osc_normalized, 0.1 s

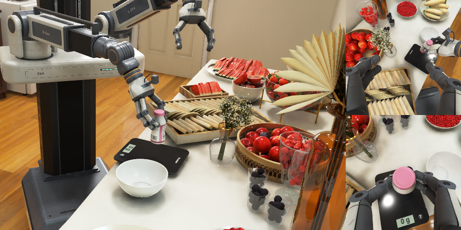R 685 110 919, 55 34 -76, 53 -85 1, 38, tips 0 -28 145, 12 26 146, -12 28 147. L 564 283 1124, 61 -15 -78, -24 -97 0, 89, tips 0 54 146, 12 -53 147, -12 -52 147. Camera 1686 -373 1437, -81 43 -41, 44 90 8

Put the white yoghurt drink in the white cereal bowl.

[0.103, -0.081, 0.032, 0.000, 0.001, -0.035, 0.63, 0.000, 0.000, 0.000, 0.000, 0.000, 0.000, 0.000, 0.000, 0.000, 0.000, 0.000, 0.000, 0.000, 0.000, 0.000, -0.43, 0.000, 0.000, 0.000, 0.000, 0.000, 0.000, 0.000, 0.000, 0.000]
